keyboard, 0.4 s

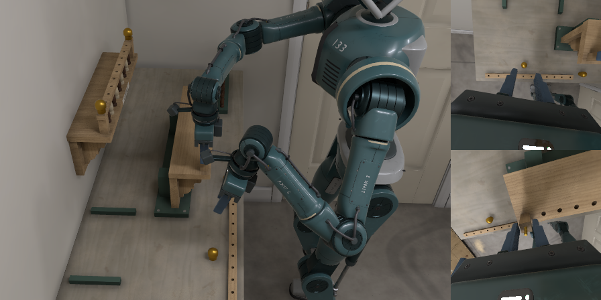R -41 883 1027, -2 100 0, 2 0 100, 28. L 5 870 841, -35 94 6, 20 1 98, 36. Base. Camera 1094, 1 64 77, 100 -2 0

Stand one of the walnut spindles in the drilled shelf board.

R> d47 r9 w32 x2
